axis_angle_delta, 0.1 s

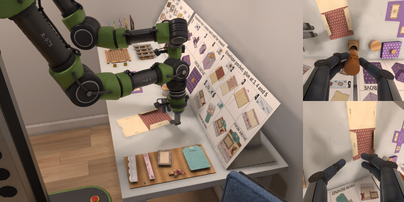R 518 -9 859, -9 46 -88, -17 87 47, 36, tips 0 -28 145, 12 26 146, -12 26 146. L 581 154 946, 0 0 -100, 10 99 0, 21, tips 0 19 145, 12 -18 146, -12 -19 147. Base. Camera 258 -944 1609, 16 80 -57, 98 -21 -3

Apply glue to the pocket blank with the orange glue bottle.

right position: 0.0 0.0 0.0; gripper: 3.7; thumb: 0.0 0.0 0.0; index: 0.0 0.0 0.0; middle: 0.0 0.0 0.0
left position: 0.0 0.0 0.7; rotation: 0.73 0.68 0.03 0.1; gripper: 0.6; thumb: 0.0 -1.5 -0.5; index: 0.0 1.2 -0.4; middle: 0.0 1.3 -0.5
base: 0.0 0.0 0.0
